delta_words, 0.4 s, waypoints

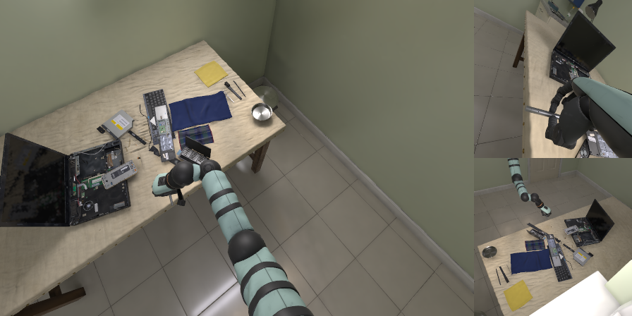R -276 765 157, 0 100 0, -100 0 -3, 0, tips 16 35 108, 21 53 110, 5 45 64, -12 42 58, -28 40 52. Base. Camera 1602, 0 93 38, 100 0 0

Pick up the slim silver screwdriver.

R down 20 tipaway 0 open 1t501505498i500495497m500500500r500499501l500499501 B500500500
